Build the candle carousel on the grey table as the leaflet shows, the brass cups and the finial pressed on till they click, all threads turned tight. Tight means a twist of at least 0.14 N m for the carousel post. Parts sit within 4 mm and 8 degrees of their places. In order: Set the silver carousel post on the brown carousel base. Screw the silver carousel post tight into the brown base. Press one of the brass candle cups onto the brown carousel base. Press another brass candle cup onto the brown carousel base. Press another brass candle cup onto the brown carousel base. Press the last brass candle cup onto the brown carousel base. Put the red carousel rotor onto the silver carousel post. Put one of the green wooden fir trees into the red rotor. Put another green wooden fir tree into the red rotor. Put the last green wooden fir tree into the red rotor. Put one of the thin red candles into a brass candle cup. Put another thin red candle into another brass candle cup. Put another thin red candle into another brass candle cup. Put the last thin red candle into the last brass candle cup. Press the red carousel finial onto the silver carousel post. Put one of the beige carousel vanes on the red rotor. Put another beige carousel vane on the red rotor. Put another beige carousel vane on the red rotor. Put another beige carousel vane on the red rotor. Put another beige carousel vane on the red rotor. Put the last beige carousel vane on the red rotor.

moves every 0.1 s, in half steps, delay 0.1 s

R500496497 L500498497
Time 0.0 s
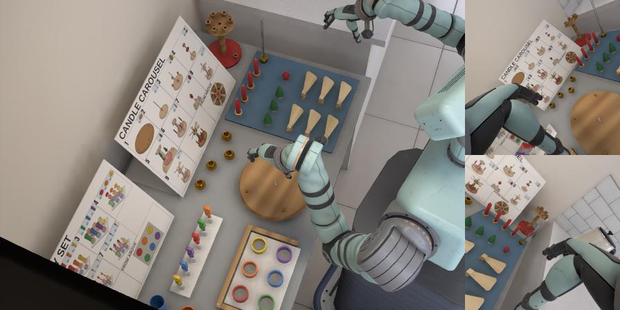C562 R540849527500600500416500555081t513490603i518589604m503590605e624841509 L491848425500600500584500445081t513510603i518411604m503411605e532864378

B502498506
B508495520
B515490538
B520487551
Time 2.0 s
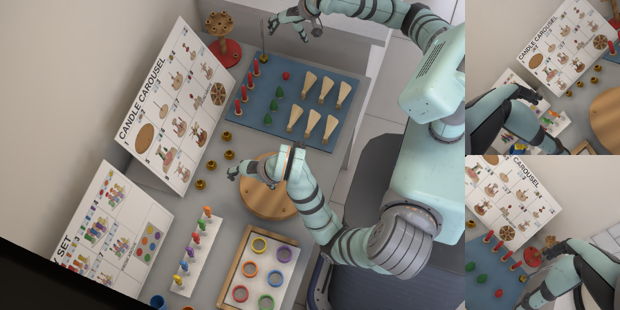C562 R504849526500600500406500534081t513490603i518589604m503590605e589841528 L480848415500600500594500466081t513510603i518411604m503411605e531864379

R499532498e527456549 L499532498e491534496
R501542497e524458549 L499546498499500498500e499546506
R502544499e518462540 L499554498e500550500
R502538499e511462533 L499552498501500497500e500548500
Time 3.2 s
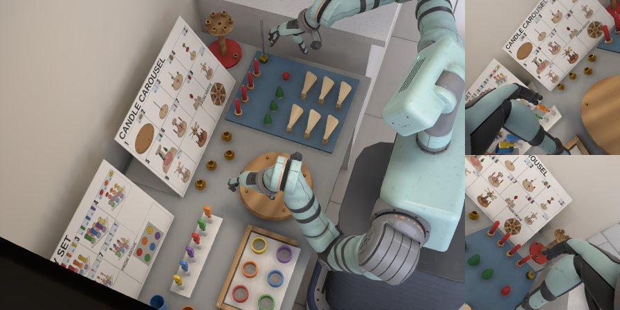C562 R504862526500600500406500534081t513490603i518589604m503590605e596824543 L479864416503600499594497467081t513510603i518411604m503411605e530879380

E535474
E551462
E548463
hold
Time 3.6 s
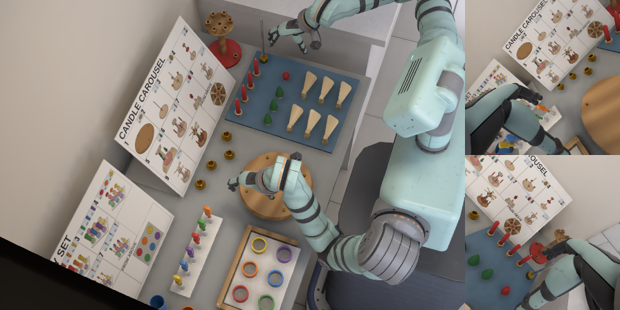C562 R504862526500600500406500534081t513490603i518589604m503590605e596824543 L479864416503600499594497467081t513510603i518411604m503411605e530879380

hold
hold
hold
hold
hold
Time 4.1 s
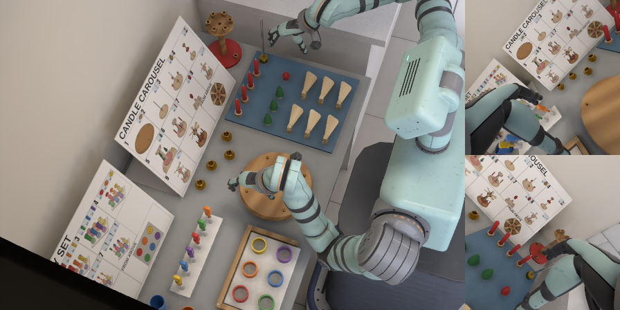C562 R504862526500600500406500534081t513490603i518589604m503590605e596824543 L479864416503600499594497467081t513510603i518411604m503411605e530879380

hold
R507492514t500505501i500495501m500495500 L496516508t500495501i500505501m500505500
R513492538t500510501i500490501m500489500 L492538524t500490501i500510501m500511500e445504418
R518506563496504501500t500511501i500487501m500488500 L492558550t500489501i500513501m500512500e424492406
R519522582491508503500t500512500i500489500m500488500 L496572572504500499500t500488500i500511500m500512500e413474423
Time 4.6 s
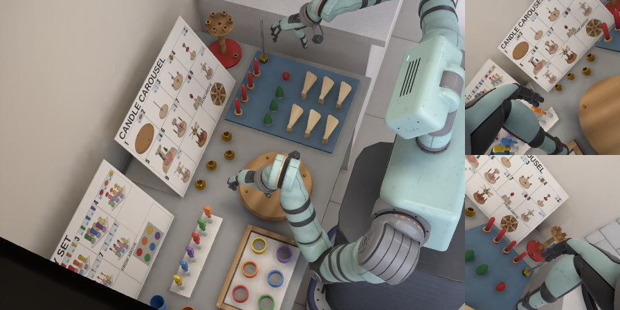C562 R505862532500600499406500534072t513497605i518581606m503582605e598822543 L478870420503600498594497467072t513503605i518419606m503418605e525879372

R504538590486512507500t500511500i500489500m500488500 L508574587514500497500t500489500i500511500m500512500e433472454
R483548584484514508500t500504500i500500499m500496500 L520570591525500493500t500489500i500511500m500512500e467484480
R462556565480516509500t500510500i500494500m500496500 L533558575536502489500t500488500i500511500m500512500
R443562542479518512500t500501500i500498500 L544548546542500487500t500489500i500512500m500512500
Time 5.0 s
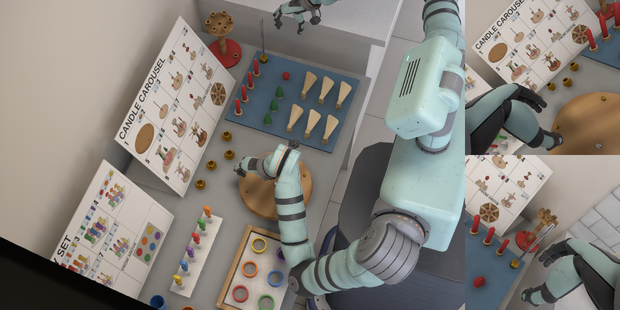C562 R502873552494599485410501544050t513508605i518571605m503571605e600829541 L481887441507599513594498466040t513488605i518435606m503435605e512875361

R431570514481520513500t500504500i500495500m500496500 L550540508542500487500t500490500i500511500m500511500
R431576491483520512500t501511498i500493499m500495499 L547532472542500487500t500491500i500506500m500505500
R448574478485514512500t500501500i500498500m500498500 L537522438546500486500t500496500i500504500m500504500
R468568475491510510500i500501500 L523512415548500485500m500501500
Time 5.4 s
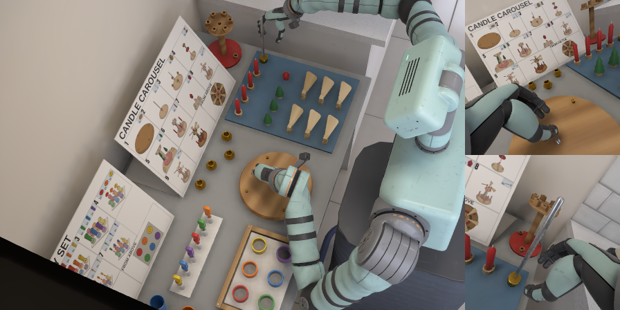C562 R489890553483594472416501555036t513516604i518564605m504566605e588845536 L491894438516589543594499466020t513477605i518445606m503445605e521878341

R485552482496506506500 L499502409544500486500t500495498i500505498m500503499e531462355
R496534489t500498500 L480498416536500489500t500498500i500501500m500501500
R500518494 L473496435525500493500i500499500
L474496458513500495500
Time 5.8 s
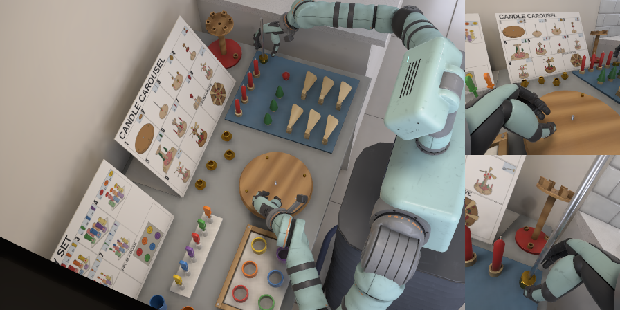C562 R487899551480593470418500557042t513512605i518567605m504567605e586850533 L488894422522573564594501466016t513475604i518447605m503446605e526870316

L486496479
hold
hold
R501496497
hold
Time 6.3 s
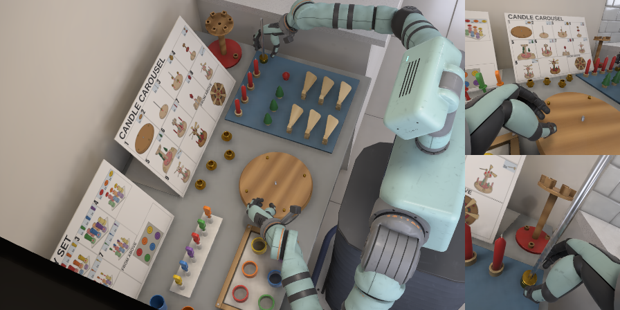C562 R486899551480593471418500557042t513512604i518567605m504567605e586850533 L486894419523572566594500466016t513475605i518446605m503446605e525867313

hold
R501496497
R501494497 L503496497
R501494497
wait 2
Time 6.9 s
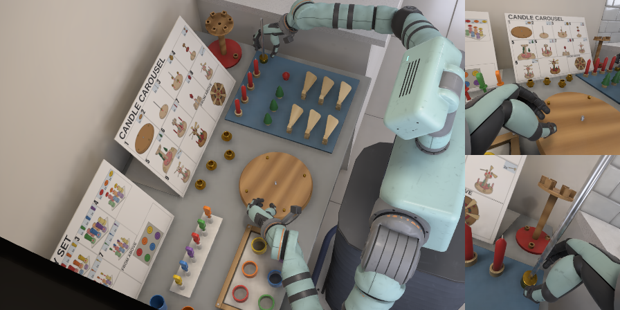C562 R486899550480593471418500557042t513512604i518567605m504567605e586850533 L487894419523572566594500466016t513475605i518446605m503446605e525867313

R501496497
Re499476515
Re497450527
Re493442528
Re490444525
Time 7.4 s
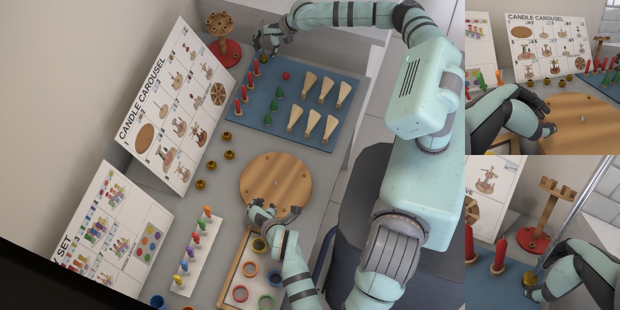C562 R486899550480593471418500557042t513512604i518567605m504567605e586841537 L486894419523572566594500466016t513475605i518446605m503446605e525867313

Re487446522
Re483448519
Re485458512
hold
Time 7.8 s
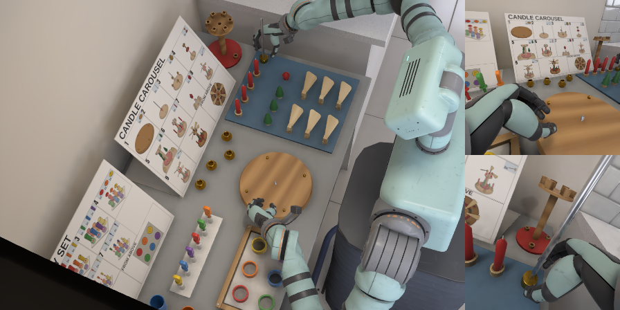C562 R486899550480593471418500557042t513512604i518567605m504567605e583831541 L486894419523572566594500466016t513475605i518446605m503446605e525867313

hold
hold
hold
R499512496
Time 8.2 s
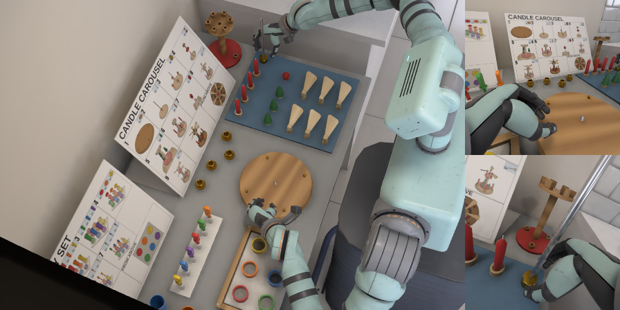C562 R486898550480593470418500557042t513512604i518567605m504567605e583830541 L487894419523572566594500466016t513475605i518446605m503446605e525867313

R496526495
R495528491
R497520492
R500510494
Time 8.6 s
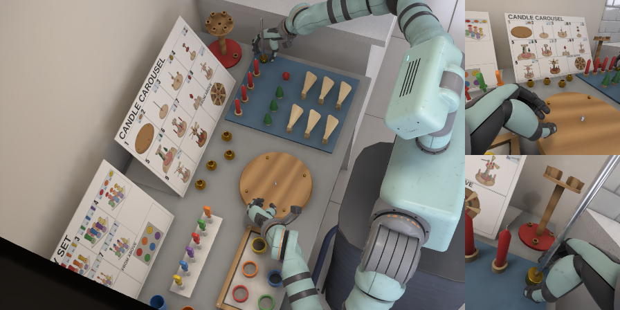C562 R485904549480593470418500557042t513512604i518567605m504567605e581834540 L486894419523572566594500466016t513475605i518446605m503446605e525867313

hold
hold
Rt500503500i500497500m500497500
Rt500505500i500495500m500495500
Rt500505500i500495500m500495500
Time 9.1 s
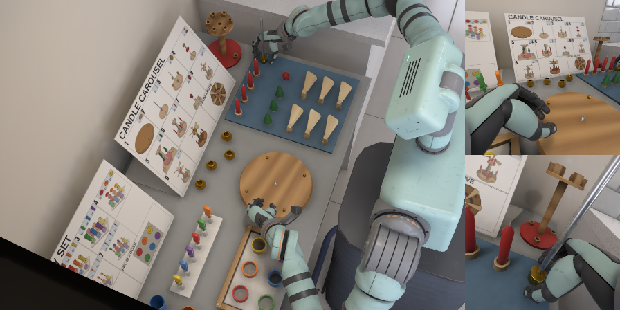C562 R485905549480593471418500557041t513512604i518566605m504566605e581835540 L487894419523572566594500466016t513475605i518446605m503446605e525867313

Rt500505500i500495500m500495500
Rt500504500i500495500m500495500
Rt500504500i500495500m500495500
Rt500504500i500495500m500495500
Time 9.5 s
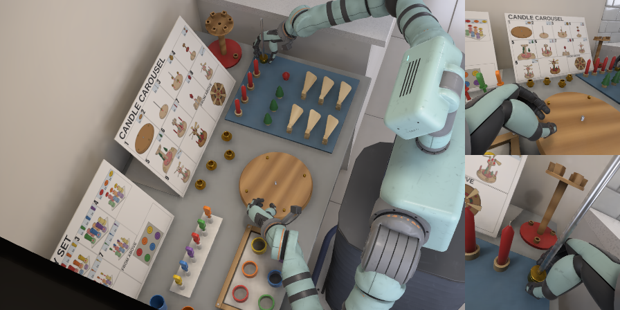C562 R485905549480593470418500557027t513519605i518559605m504559605e581835540 L486894419523572566594500466016t513475605i518446605m503446605e525867313

Rt500504500i500498500m500495500
Rt500505500i500501500m500500499
Rt500506499i500496499m500498499
Rt501515496i500489497m500494498
Rt502524491i499483494m500490497
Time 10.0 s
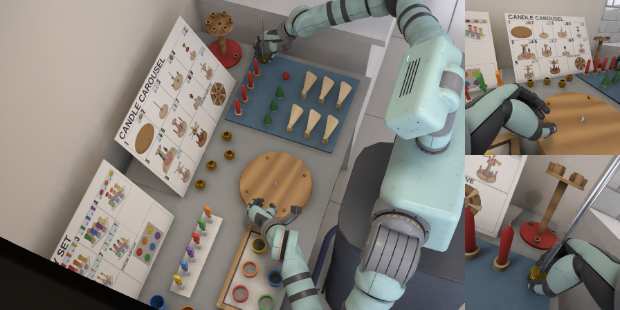C562 R485905549480593471418500557022t513522605i518557605m503557605e581835540 L487894419523572566594500466016t513475605i518446605m503446605e525867313

Rt502525490i499483494m500490496 L500500500
Rt502522492i499484495 L502512499
R502492499t501517494i499487496m501492497 L501524497
R502472499 L501528497
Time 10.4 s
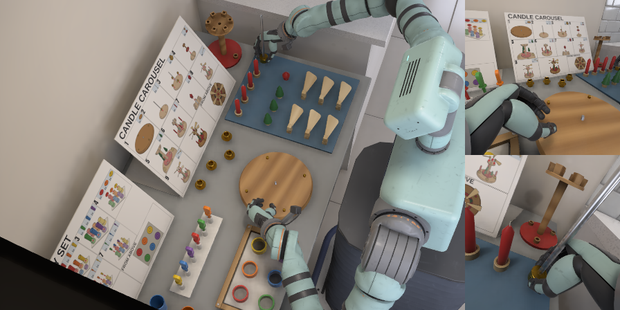C562 R485905549480593471418500557019t513524604i518555605m503555605e581835540 L486896419523572566594500466016t513475605i518446605m503446605e526868313

R501448497t501519494i499486496 L501526497
R501434497t501518494i500487496 L501518497
R501432497t502519494i500487496 L501510497
R501456497t502522492i499485495m500491497 L501504497
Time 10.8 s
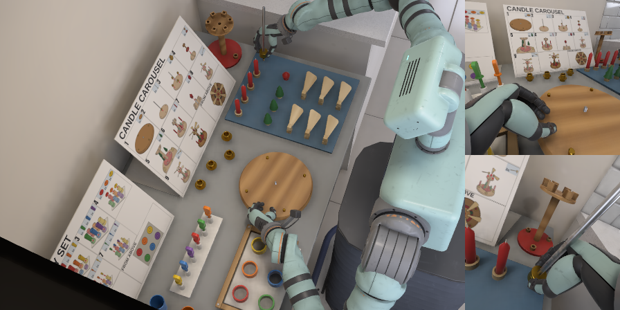C562 R485896549480593471418500557019t513523604i518555605m503555605e582830542 L486901419523572566594500466016t513475605i518446605m503446605e527869314

R501482497500500500500t502525491i499484494m500490497 L501502497
Rt503526490i499483493m501490496 L502502499
L502504499
Ri498483494
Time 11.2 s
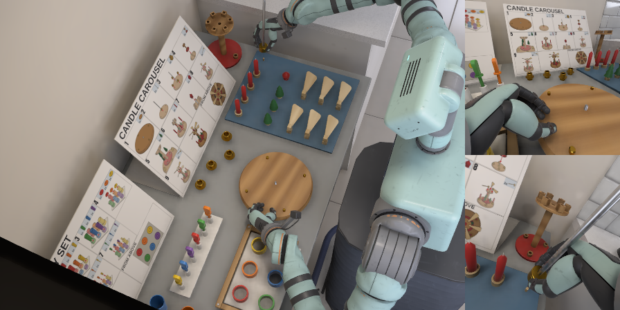C562 R485891549480593471418500557019t513523604i519554605m503555605e583827542 L486902419523572566594501466016t513475605i518446605m504447605e528869314

R501496497
hold
Lm499499501
R501492497
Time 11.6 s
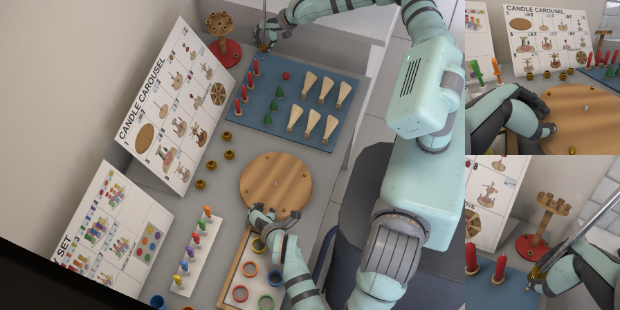C562 R485891549480593471418500557019t513523604i517554605m504555605e583827542 L486902419523572566594501466016t513475605i518446605m504447605e528869314

R501478497
R501462497
R500452494
R499448485500496500500 Lm499498501
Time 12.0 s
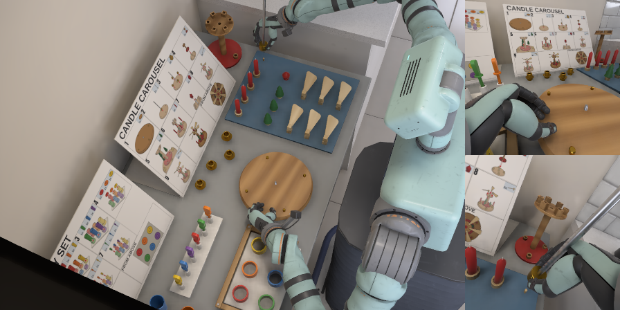C562 R485886549479593471418500557019t513523604i517554605m504555605e584823543 L486902419523572566594501466016t513475605i518446605m504447605e528869314

R496450459502488499500
R493454428502480499500
R492462399502472499500 Lm499498502
R491470380502464499500
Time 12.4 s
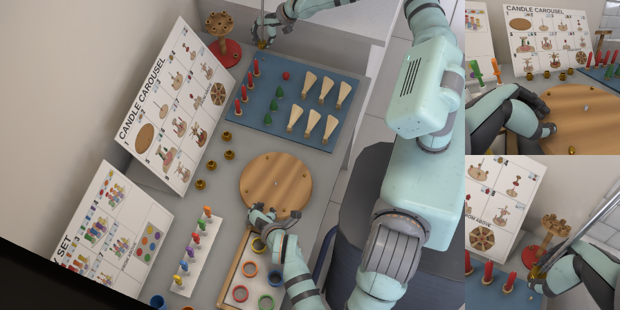C562 R484877538483594470412499548019t513523604i517554605m504555605e584819544 L486902419523572566594501466016t513475605i518446605m503447605e528869314

R495480372501456497500
R498488369502452499500
R500494370502448499500
R504498369502446499500
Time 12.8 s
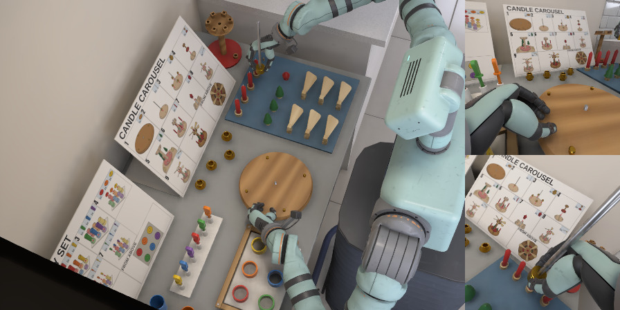C562 R483874514492595469402499522019t513523604i517554605m504554605e580821543 L486902419523572566594501466016t513475605i518446605m503447605e528869314

R510504367502446499500e448520487
R512508368503446501500
R515514369503444501500
R517518371503446501500
